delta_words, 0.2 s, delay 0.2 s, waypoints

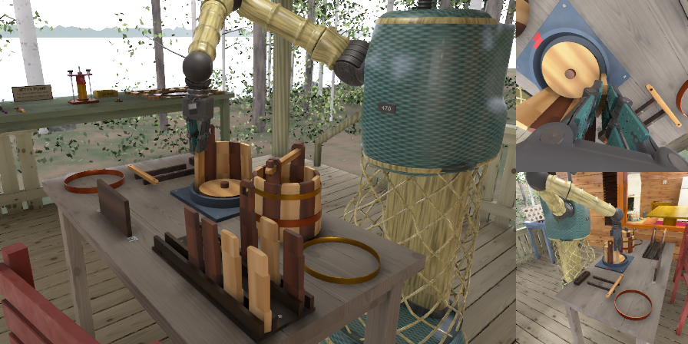R -179 326 1220, -3 100 2, -93 -4 36, 11. Base. Camera 1271, 0 32 95, 100 -1 0

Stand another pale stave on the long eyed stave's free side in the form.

R right 1 down 5 tipaway 0 close 11 B500500500
